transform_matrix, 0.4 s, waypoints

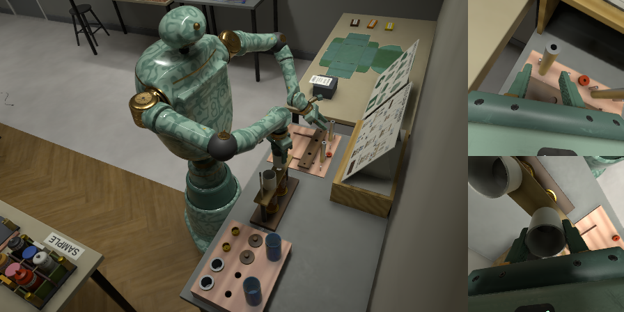R 405 45 246, 0 0 -100, -92 40 0, 53. L 434 464 107, 66 26 -71, 36 -93 0, 46. Base. Camera 866 -772 1234, -46 53 -72, 82 56 -11
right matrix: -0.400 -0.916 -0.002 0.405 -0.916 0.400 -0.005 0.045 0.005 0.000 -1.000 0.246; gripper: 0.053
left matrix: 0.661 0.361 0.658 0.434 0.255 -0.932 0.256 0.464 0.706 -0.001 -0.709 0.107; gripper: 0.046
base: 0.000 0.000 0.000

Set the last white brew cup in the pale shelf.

right matrix: -0.400 -0.916 -0.011 0.404 -0.916 0.400 -0.006 0.046 0.010 0.008 -1.000 0.241; gripper: 0.047
